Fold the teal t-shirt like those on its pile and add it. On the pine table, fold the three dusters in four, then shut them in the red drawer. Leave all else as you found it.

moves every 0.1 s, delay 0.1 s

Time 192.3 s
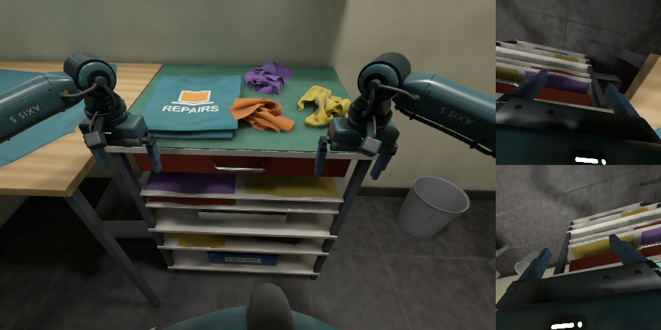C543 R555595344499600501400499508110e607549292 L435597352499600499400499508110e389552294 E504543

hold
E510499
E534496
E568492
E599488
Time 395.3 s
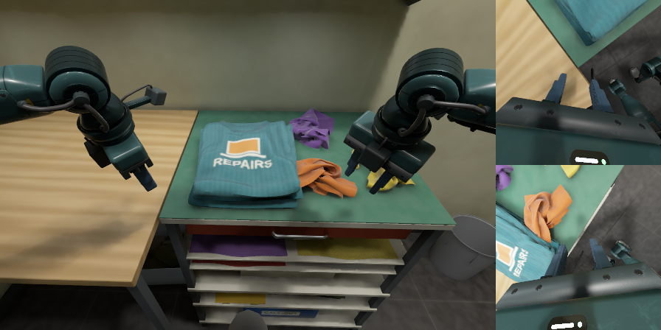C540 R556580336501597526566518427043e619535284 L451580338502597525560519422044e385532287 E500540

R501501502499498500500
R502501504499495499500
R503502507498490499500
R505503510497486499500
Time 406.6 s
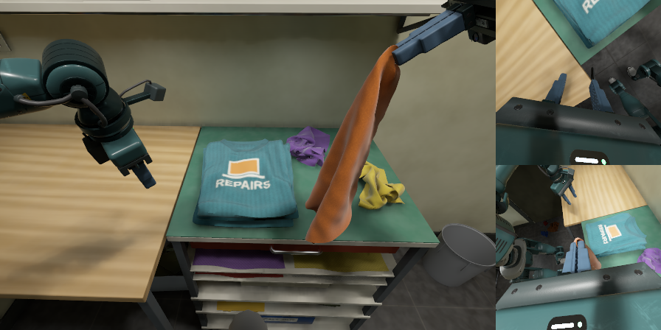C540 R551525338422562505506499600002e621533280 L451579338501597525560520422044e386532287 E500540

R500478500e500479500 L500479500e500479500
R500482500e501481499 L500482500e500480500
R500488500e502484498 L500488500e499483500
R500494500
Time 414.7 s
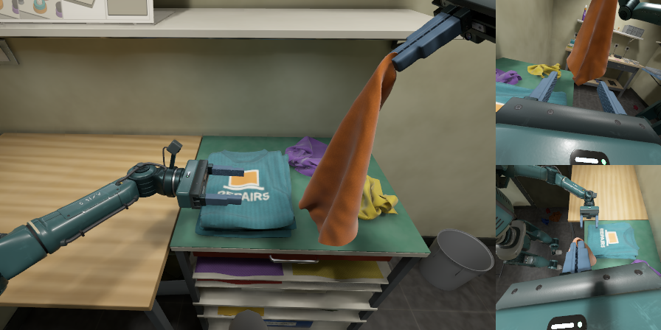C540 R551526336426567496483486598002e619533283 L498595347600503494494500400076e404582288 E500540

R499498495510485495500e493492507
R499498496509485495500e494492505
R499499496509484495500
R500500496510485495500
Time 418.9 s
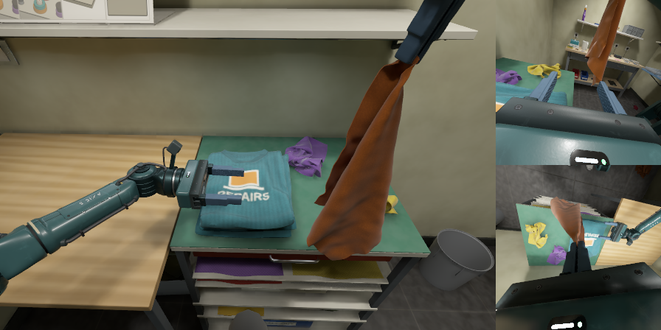C540 R550523328480598508408485463002e609510285 L498595347600503494494500400076e404582288 E500540

hold
hold
hold
hold
L501498496500500500497
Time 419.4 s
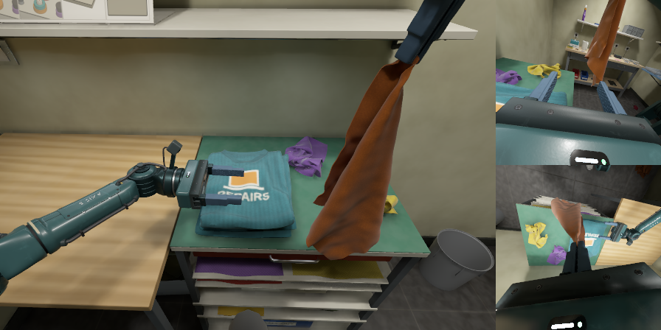C540 R550523328480598508408485463002e609510285 L498595347600503494494500400076e404582288 E500540

L504495491
L509492484500500500491
L515489477500501500481
L520488476
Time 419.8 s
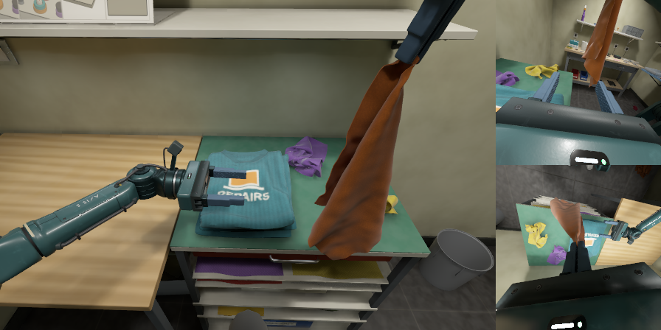C540 R550523328480598508408485463002e609510285 L500593343600503494494500400064e402582286 E500540

L524489479500500500489
L528492482
L531493485500500500491
L533495489e514499512
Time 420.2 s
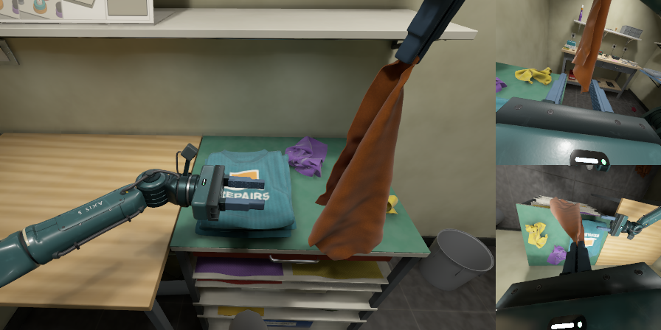C540 R550523328480598508408485463002e609510285 L511588334600503494494500400044e402583286 E500540

L535497492
L541499494
L544500496
L535500497
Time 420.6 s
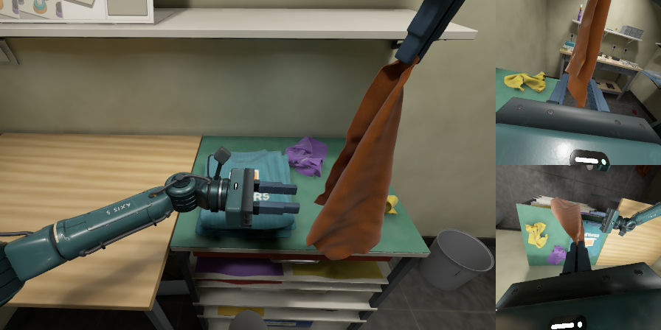C540 R550523328481598508408485463002e609510285 L527587330600503494494500400036e410583292 E500540

L522500498
L509500500
L502500500
L500500500
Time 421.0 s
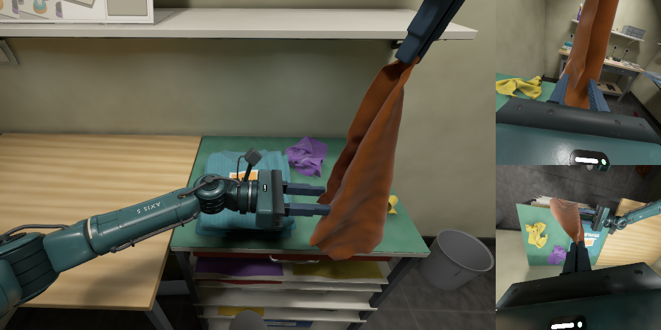C540 R550523328480598508408485463002e609510285 L538587329600503494494500400036e418584296 E500540

hold
hold
hold
hold
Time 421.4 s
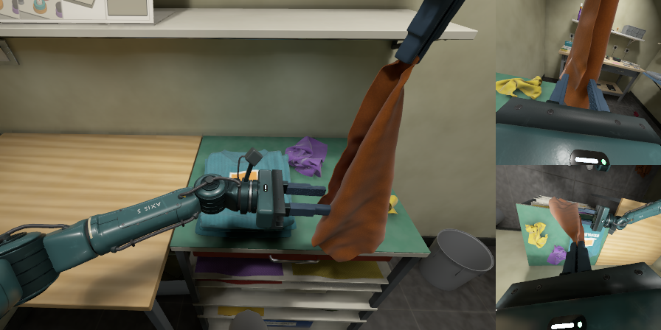C540 R550523328480598508408485463002e609510285 L538587329600504494494500400036e418584296 E500540

hold
hold
hold
hold
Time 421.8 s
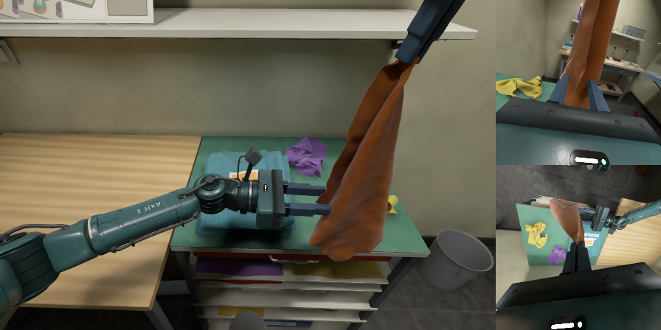C540 R550523328480598508408485463002e609510285 L538587329600503494494500400036e418584296 E500540

hold
hold
hold
hold
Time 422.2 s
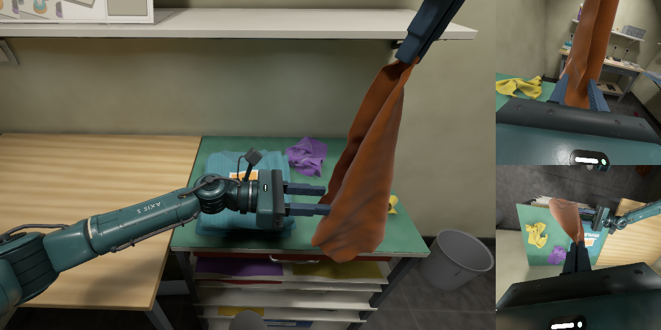C540 R550523328480598508408485463002e609510285 L538587329600503494494500400036e418584296 E500540

hold
hold
hold
hold
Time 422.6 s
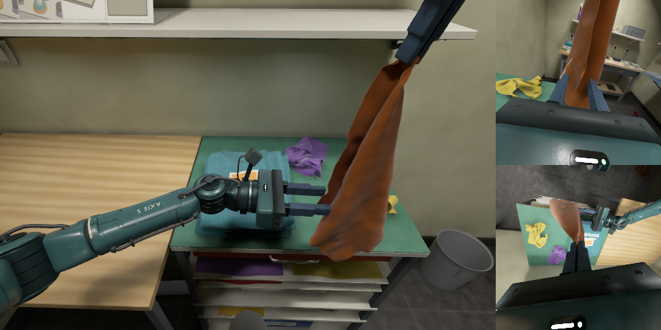C540 R550523328480598508408485463002e609510285 L538587329600503494494500400036e418584296 E500540

hold
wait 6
L500500500500500500497
hold
L501500501500500500494
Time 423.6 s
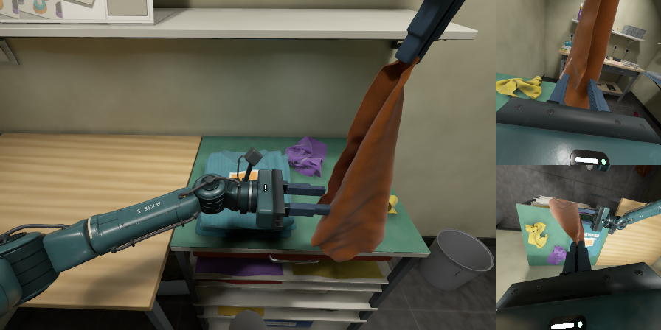C540 R550523328480598508408485463002e609510285 L538587329600503494494500400033e418584296 E500540

L501501502
L501501502500500500494
L502501502
L502500501500500500494
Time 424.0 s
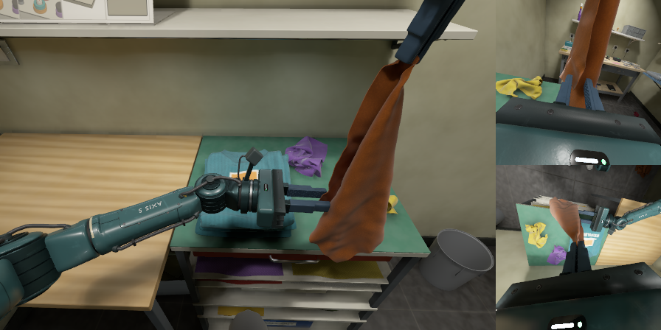C540 R550523328480598508408485463002e609510285 L539587330600504494494500400021e419584296 E500540

L501500501
hold
L501500500
L501500499500500500493
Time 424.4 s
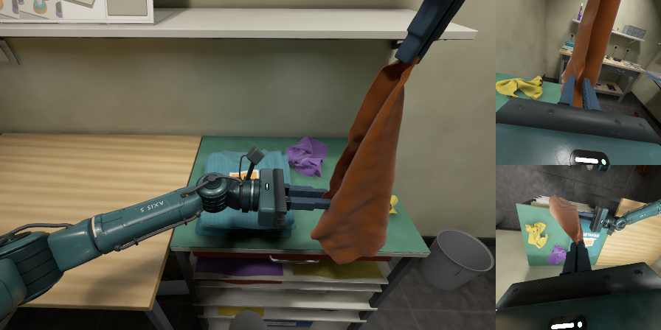C540 R550523328480598508408485463002e609510285 L539587330600504494494500400015e420584296 E500540

hold
L500500500
hold
L500500500500500500495
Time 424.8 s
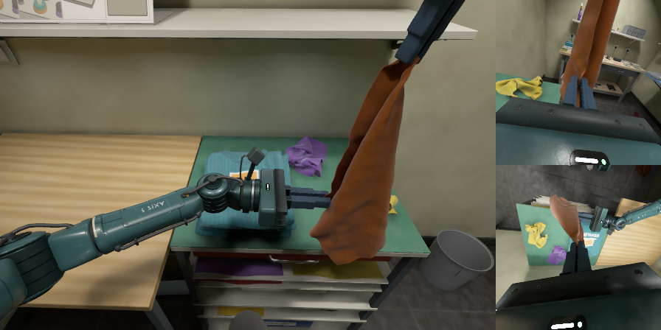C540 R550523328480598508408485463002e609510285 L539587330600504494494500400007e420584296 E500540

hold
hold
hold
hold
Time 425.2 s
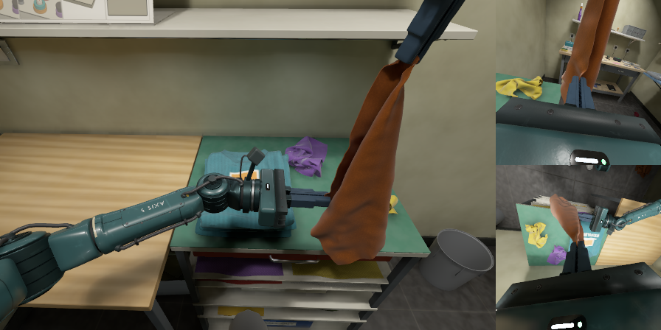C540 R550523328480598508408485463002e609510285 L539587330600504494494500400002e420584296 E500540

hold
hold
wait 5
R499500500500499500500 L496499500500500502500
R497501499501498500500 L490497500500500504500
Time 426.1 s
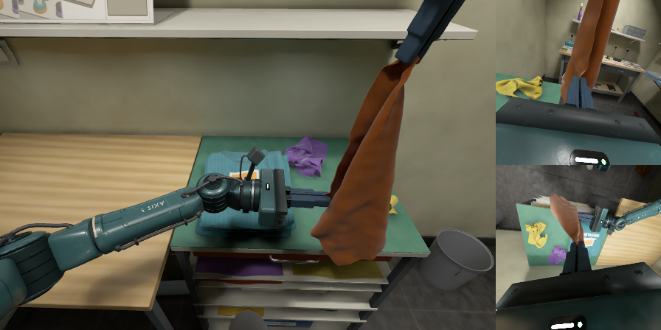C540 R550523328480598508408485463002e609510285 L539587330600504494494500400002e420584296 E500540

R495502498501497500500 L479493499500500507500
R493503498501496500500e499498500 L471491499501500510500
R491504497501495500500 L468489498501501511500
R491505497501494500500 L467489498500501511500
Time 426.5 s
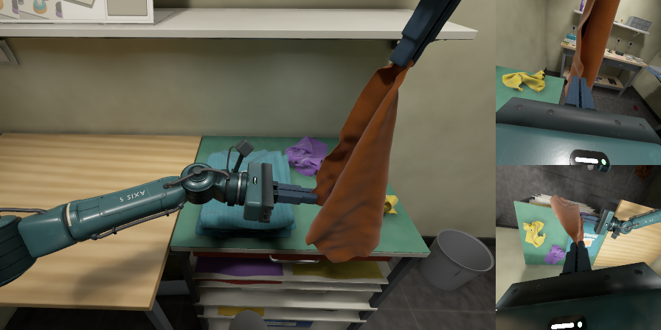C540 R547524327480598508410485459002e609509286 L531585330599514494494500400002e410575298 E500540

R490507497501494500500 L467489498501500512500
R489507497501495500500 L468490497501500511500
R489507496501495500500 L468489497500501511500
R489508496500494500500 L467488497500501511500e479467491
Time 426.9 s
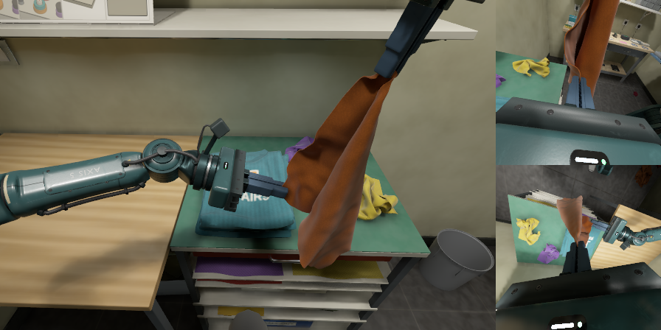C540 R543526326480598508414486451002e608510287 L516580329595531495494500400002e398559297 E500540

R488508496500494500500 L468489497501501511500
R487508496501495500500 L468489497501500512500
R487508496501495500500 L468489496501500512500
R488509496501495500500 L468488496501501511500
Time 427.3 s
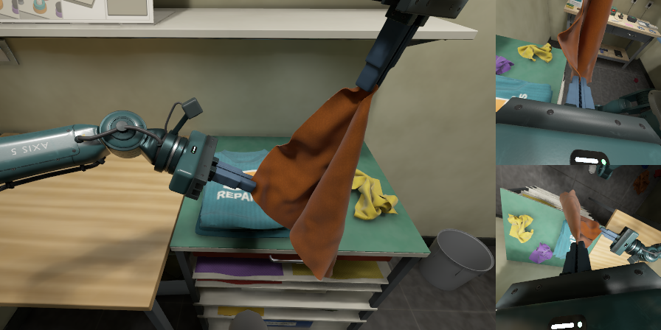C540 R538530324479598507418487444002e606511289 L502575328588547495494500400002e389546292 E500540

R487510496501495500500 L468488497500501511500
R486510496501494500500 L468488496500500512500
R485510496501493500500e495500504 L467488496501500514500
R485511495502493500500 L467488495501500515500
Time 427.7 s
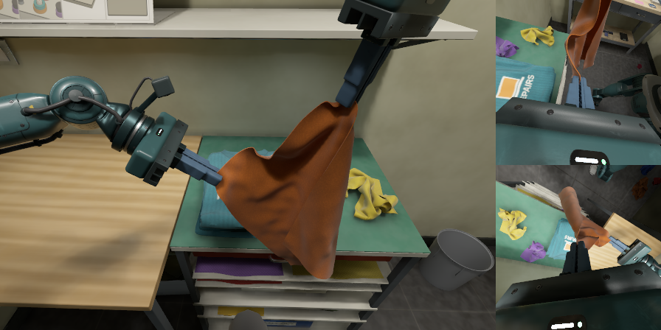C540 R532534322479597507423488437002e604512291 L487569326579562495494500400002e383537285 E500540

R484513495502493501500 L468488495501500515500e495480489
R483514495501493501500 L468488495501500516500
R483514494501493500500 L467488494500500516500
R481515494502492500500 L466487494500501515500
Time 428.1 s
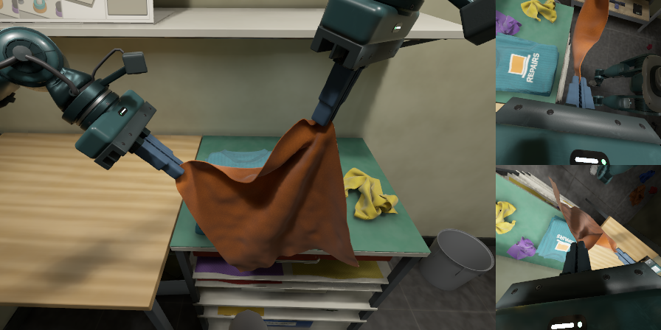C540 R524539320477597507430489429002e602513294 L472563324562578497494500400002e380529279 E500540

R480517494502492501500 L467486494501501515500
R480517494501493501500 L468486493501500516500
R480518494501493501500 L468486493501500516500
R480517494501493501500 L469486494501500515500
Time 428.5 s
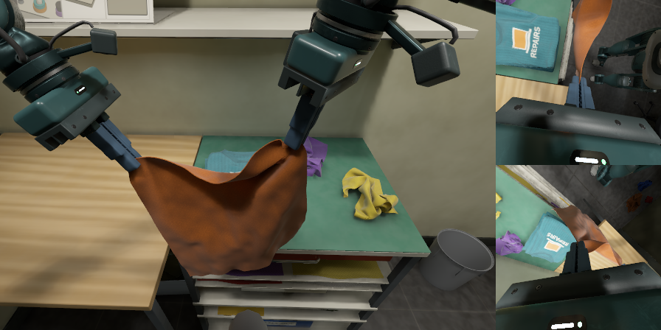C540 R516547318476597507439490421002e598515298 L457557321542591498494500400002e378524275 E500540

R485513495501495500500e491501506 L476489495500500511500
R491508497501497500500e495499503 L486494497500500507500
R496503499 L494498499
hold
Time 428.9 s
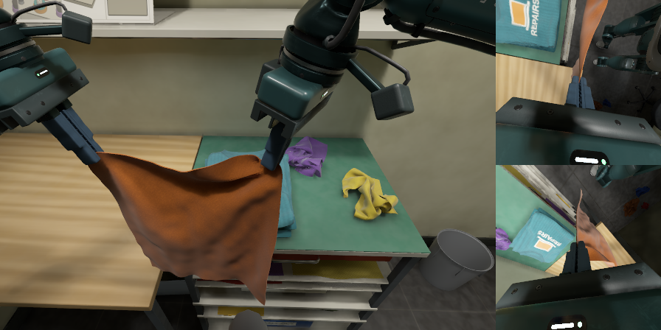C540 R509553316475597506446491417002e594517301 L447553319527596499494500400002e378522273 E500540

L500500500
hold
hold
hold
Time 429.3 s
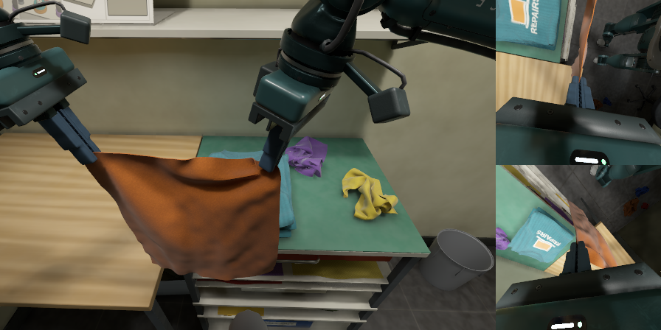C540 R509553316475597506446491416002e594517301 L446553318526597498494500400002e378522273 E500540

hold
hold
hold
hold
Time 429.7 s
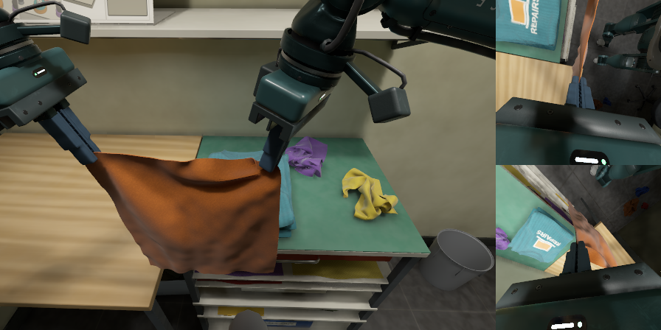C540 R509553316475597506446491416002e594517301 L446553318526597498494500400002e378522273 E500540

hold
hold
hold
hold
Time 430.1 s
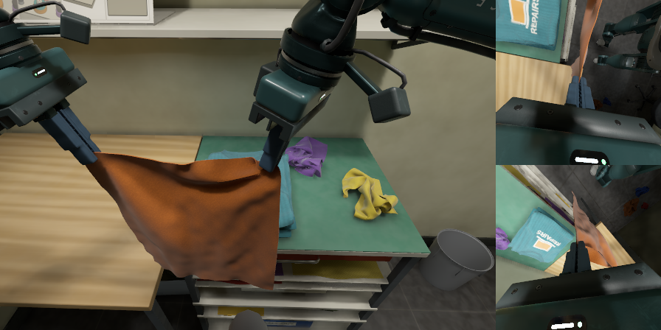C540 R509553316475597506446491416002e594517301 L446553318526597498494500400002e378522273 E500540

hold
hold
hold
hold
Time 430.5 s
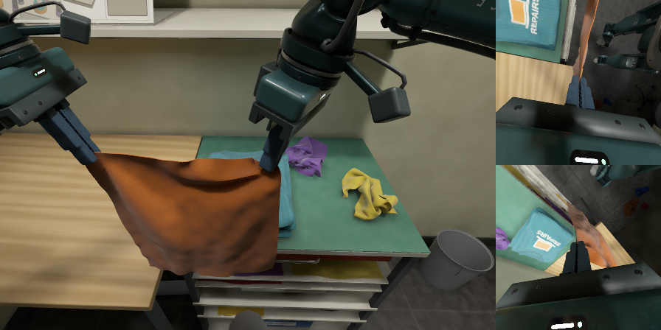C540 R509553316475597506446491416002e594517301 L446553318526597498494500400002e378522273 E500540

hold
hold
hold
hold
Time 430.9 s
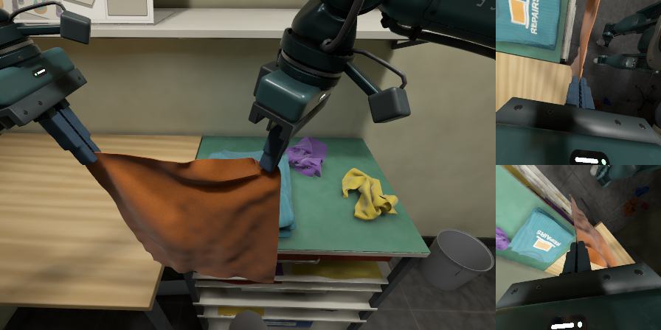C540 R509553316475597506446491416002e594517301 L446553318526597498494500400002e378522273 E500540

hold
hold
hold
hold
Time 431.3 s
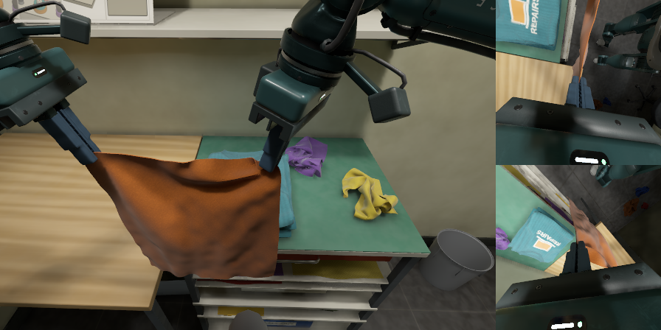C540 R509553316475597506446491416002e594517301 L446553318526597498494500400002e378522273 E500540

hold
hold
hold
hold
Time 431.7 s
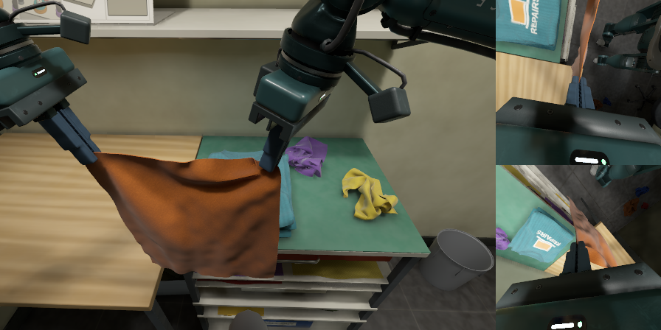C540 R509553316475597506446491416002e594517301 L446553318526597498494500400002e378522273 E500540

hold
hold
B500502500
B500507500
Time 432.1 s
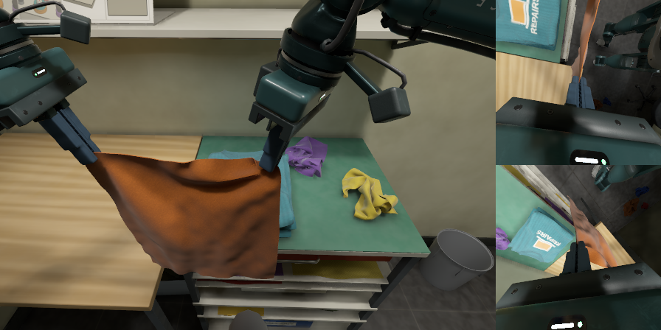C540 R509553316475597506446491416002e594517301 L446553318526597498494500400002e378522273 E500540

B500512501
B500516501
B500519501
B501523501
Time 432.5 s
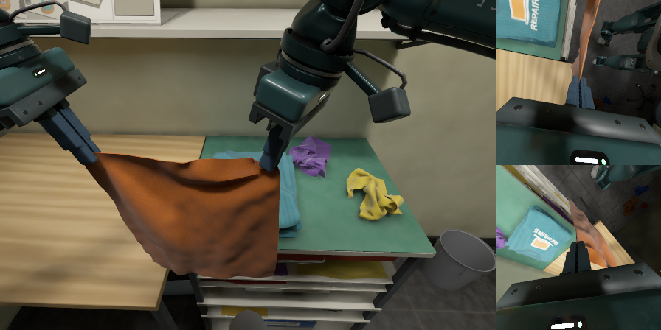C540 R509553316475597506446491416002e594517301 L446553318526597498494500400002e378522273 E500540

B501527502
B501530502
B500532502
B500534502
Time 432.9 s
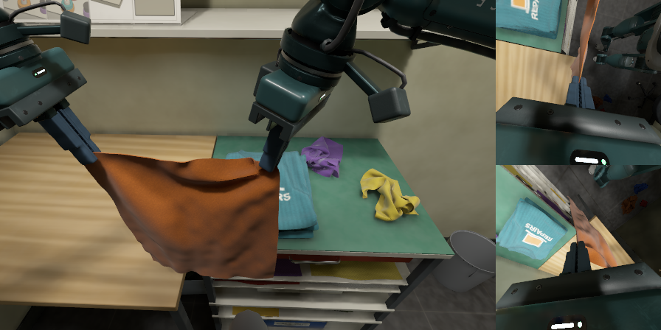C540 R509553316475597506446491416002e593517301 L446553318526597498494500400002e378522273 E500540

B501535502
B501536502
B501536502
B501536502
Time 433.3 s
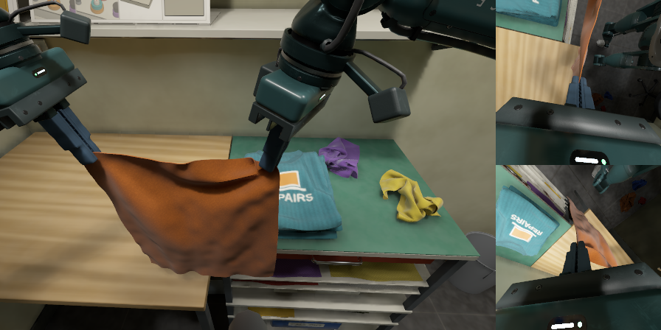C540 R509553316475597506446491416002e594517301 L446553318526597498494500400002e378522273 E500540

B501536502
B500534502
B500532502
B501529502
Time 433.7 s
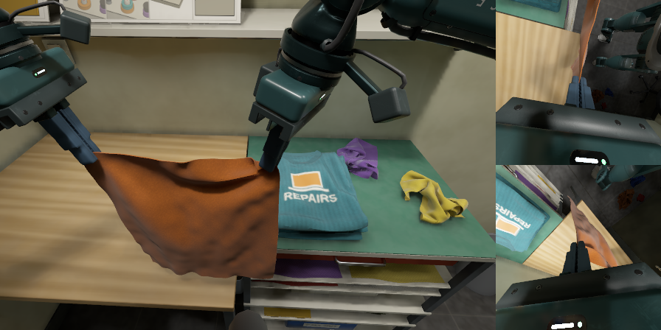C540 R509553316475597506446491416002e594517301 L446553318526597498494500400002e378522273 E500540

B501526501
B501522501
B500519501
B500515501
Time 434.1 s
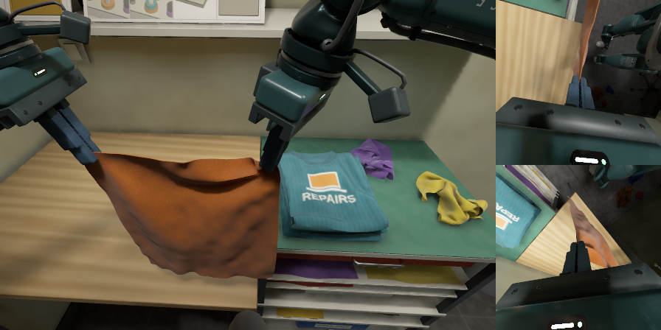C540 R509553316475597506446491416002e594517301 L447553318526597498494500400002e378522273 E500540

B500510501
B500506501
hold
B501503500
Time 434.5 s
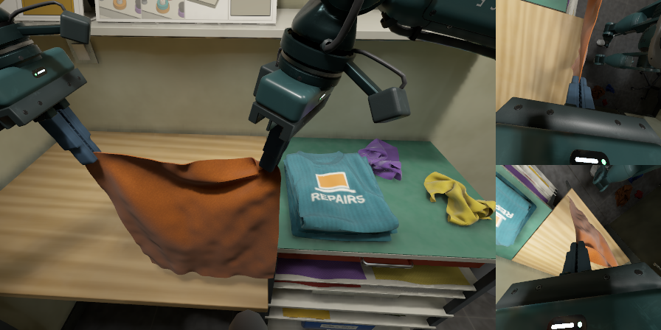C540 R509553316475597506446491416002e594517301 L446553318526597498494500400002e378522273 E500540

B502507501
B503513502
B504518504
B505522504
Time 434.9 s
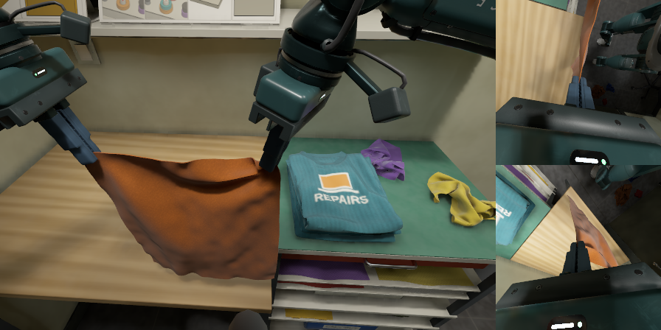C540 R509553316475597506446491416002e593517301 L446553318526597498494500400002e377522273 E500540

B505525505
B506528505
B507531506
L499500500 B507533506
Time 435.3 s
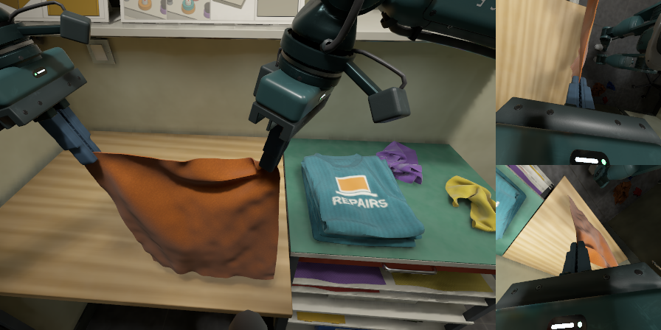C540 R509553316475597506446491416002e593517301 L446553318526597498494500400002e377522273 E500540

B507535507
B508536507
B508536507
B508536507
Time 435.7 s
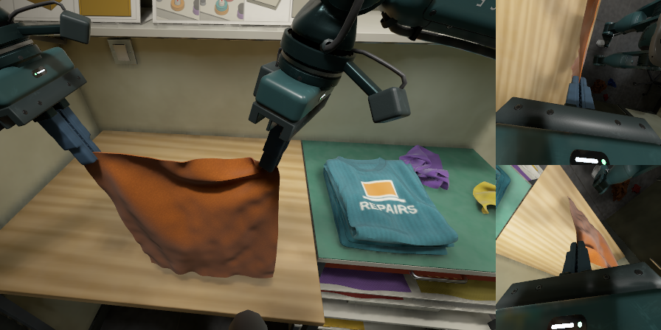C540 R509553316475597506446491416002e594517301 L446553318526597498494500400002e378522273 E500540

B507535507
B507534506
B507533506
B507531506
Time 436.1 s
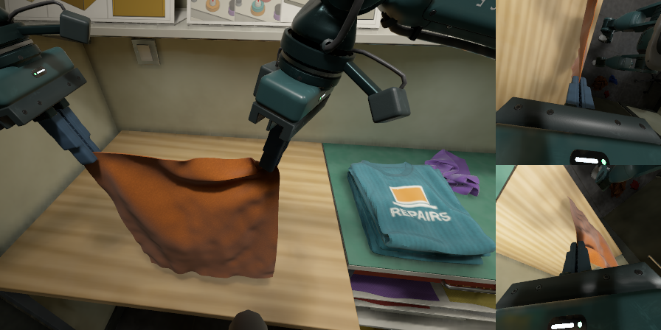C540 R509553316475597506446491416002e594517301 L446553318526597498494500400002e378522273 E500540

B506528506
B505524505
B505520504
B504516503
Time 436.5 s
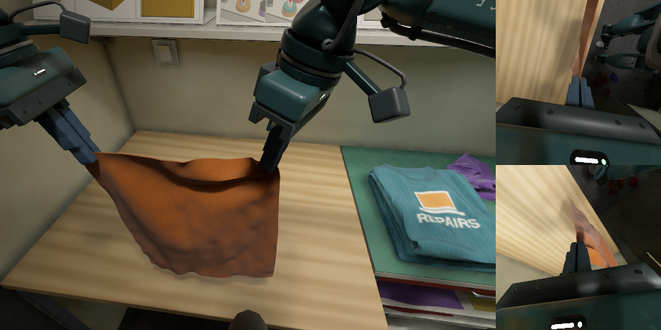C540 R509553316475597506446491416002e594517301 L447553318526597498494500400002e378522273 E500540

B503512502
B502508501
hold
hold
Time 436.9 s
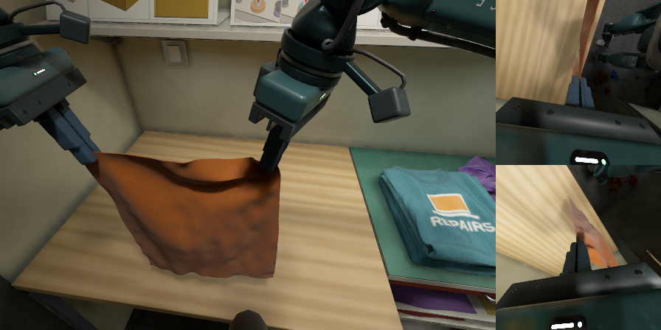C540 R509553316475597506446491416002e594517301 L446553318526597498494500400002e378522273 E500540

hold
hold
hold
hold
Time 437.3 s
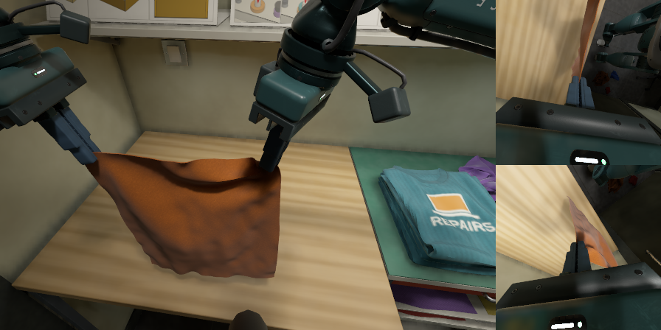C540 R509553316475597506446491416002e594517301 L446553318526597498494500400002e378522273 E500540

hold
hold
hold
hold
